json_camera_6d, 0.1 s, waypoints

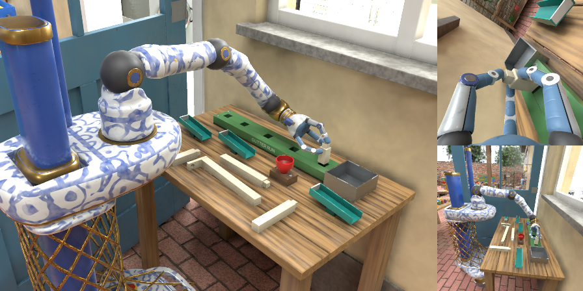R 349 -1 1442, 65 59 -48, -21 74 64, 28, tips 0 -21 146, 21 12 146, -18 11 146. Base. Camera 800, 1 -88 -48
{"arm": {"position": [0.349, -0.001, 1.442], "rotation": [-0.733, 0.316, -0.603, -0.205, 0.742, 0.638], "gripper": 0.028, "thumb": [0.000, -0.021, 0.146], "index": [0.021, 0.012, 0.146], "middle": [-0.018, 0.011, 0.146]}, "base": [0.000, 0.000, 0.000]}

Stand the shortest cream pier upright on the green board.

{"arm": {"position": [0.351, 0.011, 1.449], "rotation": [-0.735, 0.322, -0.596, -0.198, 0.739, 0.644], "gripper": 0.013, "thumb": [0.000, -0.019, 0.145], "index": [0.009, 0.009, 0.142], "middle": [-0.007, 0.009, 0.142]}, "base": [0.000, 0.000, 0.000]}
